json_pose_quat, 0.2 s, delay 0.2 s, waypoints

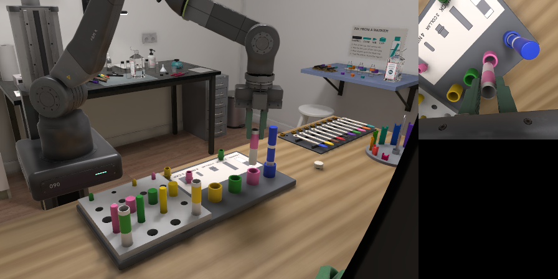R 501 362 162, 0 -1 -100, 59 80 -1, 20. Camera 1061 -174 464, -75 53 -39, 57 82 1
{"arm": {"position": [0.501, 0.362, 0.162], "rotation": [0.001, -0.313, -0.950, 0.004], "gripper": 0.020}}

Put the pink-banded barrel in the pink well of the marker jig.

{"arm": {"position": [0.500, 0.367, 0.149], "rotation": [0.003, -0.315, -0.949, 0.001], "gripper": 0.018}}
